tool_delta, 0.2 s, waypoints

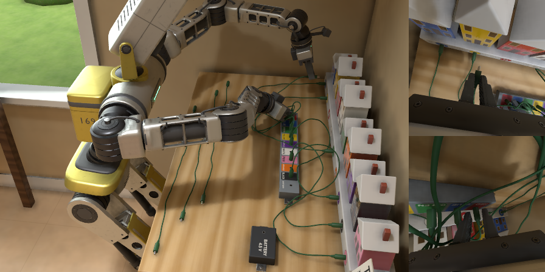R 274 901 1295, 70 58 43, -52 0 85, 22. L 361 821 1411, 34 94 -5, -14 0 -99, 11. Base. Camera 951, -1 61 79, 100 2 0

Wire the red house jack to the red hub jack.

R499499487500502499501 L504523503500500500489 B500500500
